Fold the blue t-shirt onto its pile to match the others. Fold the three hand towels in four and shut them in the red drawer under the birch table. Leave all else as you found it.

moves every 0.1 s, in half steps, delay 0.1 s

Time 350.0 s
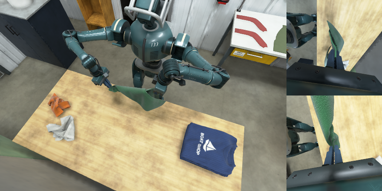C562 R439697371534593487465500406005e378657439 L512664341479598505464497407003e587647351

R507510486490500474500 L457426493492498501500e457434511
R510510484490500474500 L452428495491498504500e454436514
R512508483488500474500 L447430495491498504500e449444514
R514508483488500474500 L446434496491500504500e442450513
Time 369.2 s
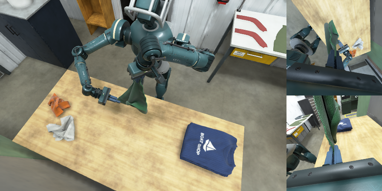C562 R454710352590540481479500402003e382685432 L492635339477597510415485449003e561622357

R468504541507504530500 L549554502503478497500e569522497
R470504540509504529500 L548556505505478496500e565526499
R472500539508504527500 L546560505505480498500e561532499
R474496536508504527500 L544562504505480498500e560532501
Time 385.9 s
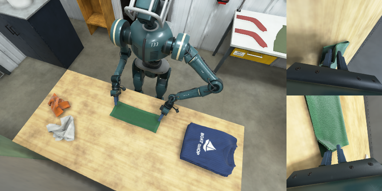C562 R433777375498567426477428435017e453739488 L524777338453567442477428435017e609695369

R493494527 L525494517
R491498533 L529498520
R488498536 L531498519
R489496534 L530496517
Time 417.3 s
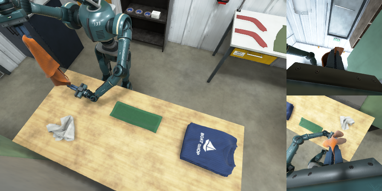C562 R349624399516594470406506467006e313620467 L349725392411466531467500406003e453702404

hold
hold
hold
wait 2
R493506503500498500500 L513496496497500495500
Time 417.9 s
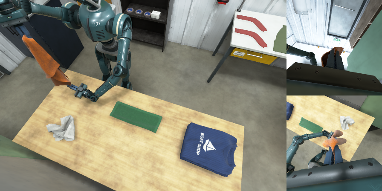C562 R349624399516594470406506467006e313620467 L349725392411466531467500406003e453702404

R486514507500496500500 L529492491496500491500
R477524513500492500500 L546486485494500483500
R471532518498488501500 L558478483492500479500e572436474
R464540522498486501500 L570472480490500474500
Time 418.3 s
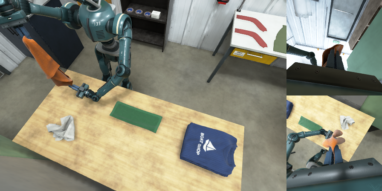C562 R346627400517594471407506464006e309622468 L355723390409473531467500405003e461697402

R460544524500484500500 L575468480490502469500
R460548524501482502500 L575464480489502468500
R462550523501482502500 L569462482487500468500
R465552519499484503500 L560460487487500468500
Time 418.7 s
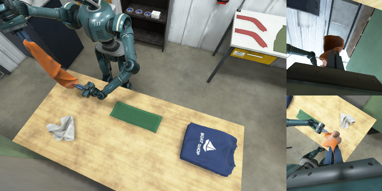C562 R338636405519594472411504454006e299629474 L370717386406495533467500405003e478679398

R468552516498484501500 L555456489489502468500
R471552514496482497500 L548454493487504468500
R473552513494480492500 L541452493485504469500e534424519
R474554510490480489500 L539448497485504469500e535438523
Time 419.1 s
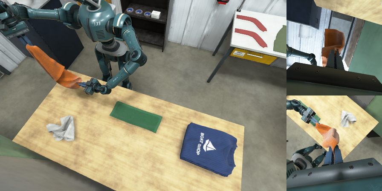C562 R331647408523593473418503443006e291638479 L382708384407519532467499406003e489660400

R476556509490480489500 L539444497485504469500e533438526
R478556510490480489500 L537440498483506470500e523440525
R478558510492480488500 L533438500483506468500e517442525
R479558508492482488500 L529438501485504469500e511448523
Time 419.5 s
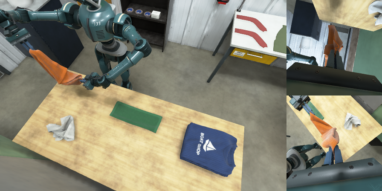C562 R326659410534589470427505432006e284648487 L390696383415543531464496407003e495647406

R485558505490480489500 L527434500485504469500e504450522
R491556504490480489500 L521434499485504469500e493450519
R495560503490482489500 L515430499483506470500e483452515
R500560500489482486500 L506428499483510473500e470448512
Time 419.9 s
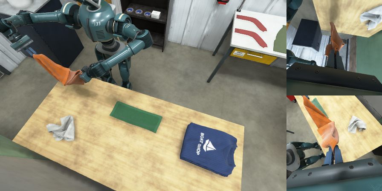C562 R323671412545584470438505422006e280657493 L396682383428564527460494408003e496636410

R508560498487484482500 L500426500483514473500e459446511
R513560496487484477500 L493422503483514475500e448442512
R515558495487484477500 L489422505483514475500
R519560493487484477500 L485420505482516476500
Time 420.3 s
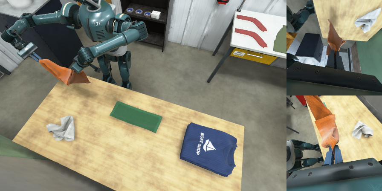C562 R324684411559575469449505414006e278666498 L396666383444580524452492413003e488625413

R521558492485486478500 L483422506483516475500
R524558491485486478500 L481424507483518479500
R527554491486486476500 L478424509485518483500
R539554488485488474500 L470422512485522487500
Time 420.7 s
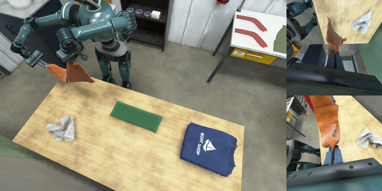C562 R328696409573560469459504409006e278674500 L393649384462591518440491420003e474615417

R545552483484492472509 L464422513488524493500
R541542485485494469500 L468438511489524496500
R529530491486496471522 L478458509490520498500
R503516501487498473500 L491480504493512499500
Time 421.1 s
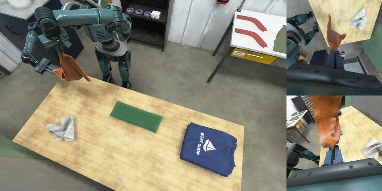C562 R336707406586540469466501406007e281684497 L386634387471595515428488432003e459610420

R478506509491500476525e502518514 L499492503
R468502513493500481500 L500498500
R472500511496500487500
R481498507
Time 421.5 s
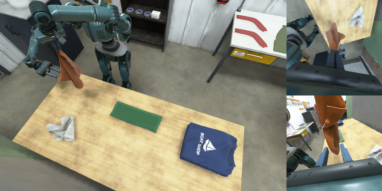C562 R334709407592522468467500406041e281689500 L385631388472595513424487436003e456609421

hold
L500500500500502500500
hold
L500500500
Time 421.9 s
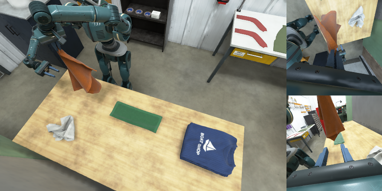C562 R331709408593519467467500406041e281690501 L385631387472595513424487436003e456609421

hold
hold
hold
hold
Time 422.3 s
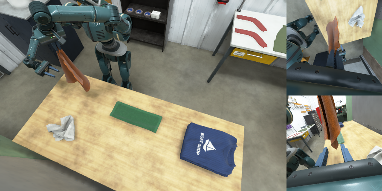C562 R331709408593519467467500406041e281690500 L385631387472595513424487437003e456609421

hold
hold
hold
hold
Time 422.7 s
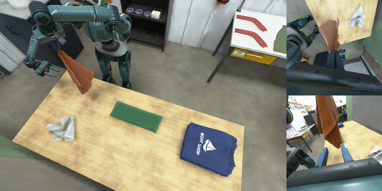C562 R331709408593519467467500406041e281690500 L385631387472595513424487437003e456609421

hold
hold
hold
hold
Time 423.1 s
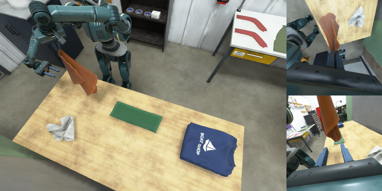C562 R331709408593519467467500406041e281690500 L385631387472595513424487437003e456609421

hold
hold
hold
hold
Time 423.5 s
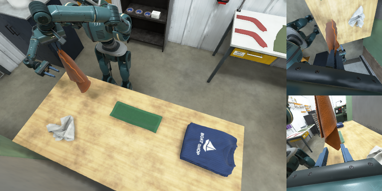C562 R331709408593519467467500406041e281690500 L385631387472595513424487437003e456609421

hold
hold
hold
hold
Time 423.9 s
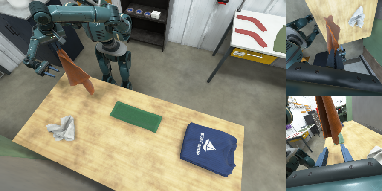C562 R331709408593519467467500406041e281690500 L385631387472595513424487437003e456609421

hold
hold
hold
hold
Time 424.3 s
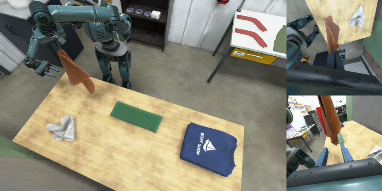C562 R331709408593519467467500406041e281690500 L385631387472595513424487437003e456609421

hold
hold
hold
hold
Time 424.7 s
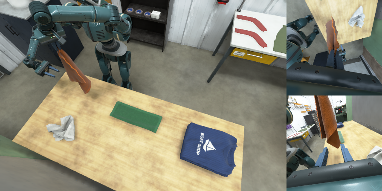C562 R331709408593519467467500406041e281690500 L385631387472595513424487437003e456609421

hold
hold
hold
hold
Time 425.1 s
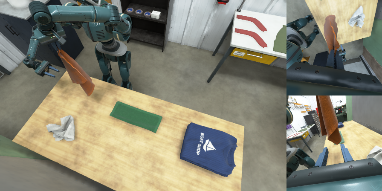C562 R331709408593519467467500406041e281690500 L385631387472595513424487437003e456609421

hold
hold
hold
hold
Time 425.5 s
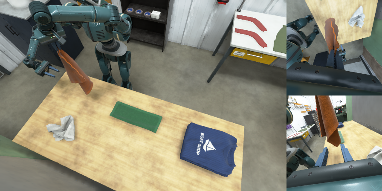C562 R331709408593519467467500406041e281690500 L385631387472595513424487437003e456609421

hold
hold
hold
hold
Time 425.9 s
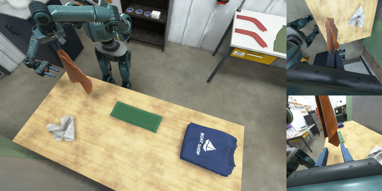C562 R331709408593519467467500406041e281690500 L385631387472595513424487437003e456609421

hold
hold
hold
hold
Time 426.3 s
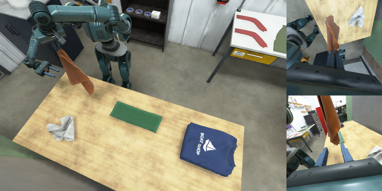C562 R331709408593519467467500406041e281690500 L385631387472595513424487437003e456609421

hold
hold
hold
hold
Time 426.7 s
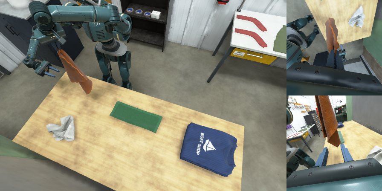C562 R331709408593519467467500406041e281690500 L385631387472595513424487437003e456609421

hold
hold
hold
hold
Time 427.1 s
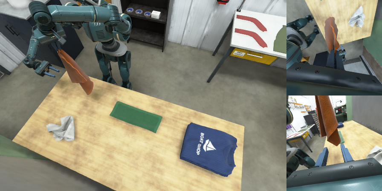C562 R331709408593519467467500406041e281690500 L385631387472595513424487437003e456609421

hold
hold
hold
hold
